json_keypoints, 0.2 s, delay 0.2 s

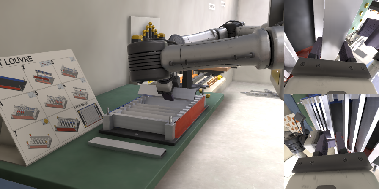R 488 -235 148, 8 70 -71, -8 -70 -71, 27. L 443 -172 101, -8 -70 -71, -8 -70 71, 49. Base. Camera 199 1008 365, 29 -93 -23, -95 -30 2
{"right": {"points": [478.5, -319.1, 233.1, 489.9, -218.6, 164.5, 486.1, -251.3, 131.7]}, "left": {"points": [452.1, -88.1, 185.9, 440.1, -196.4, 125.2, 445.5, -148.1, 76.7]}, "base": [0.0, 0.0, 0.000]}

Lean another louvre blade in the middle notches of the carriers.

{"right": {"points": [479.7, -314.6, 228.2, 491.0, -214.1, 159.5, 487.3, -246.9, 126.7]}, "left": {"points": [452.8, -83.8, 182.3, 441.2, -189.1, 118.6, 446.2, -147.1, 76.3]}}
